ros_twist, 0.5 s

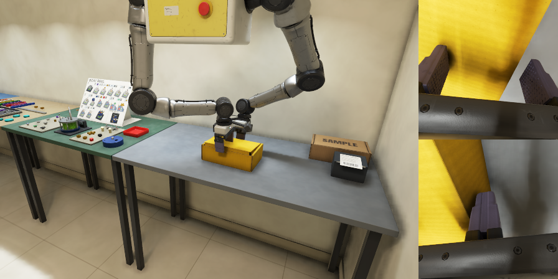R 307 -68 60, -26 1 -97, 97 -3 -26, 0. L 169 -40 91, 13 0 -99, -99 3 -13, 94. Base. Camera -758 -396 503, 84 39 -37, 43 -90 2

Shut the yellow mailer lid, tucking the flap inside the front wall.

right_twist: {linear: {x: 0.000, y: 0.000, z: 0.000}, angular: {x: 0.00, y: 0.00, z: 0.00}}
right_gripper: {position: 0.000}
left_twist: {linear: {x: 0.000, y: 0.000, z: -0.013}, angular: {x: 0.00, y: 0.14, z: 0.00}}
left_gripper: {position: 0.094}
cmd_vel: {linear: {x: 0.000, y: 0.000}, angular: {z: 0.000}}
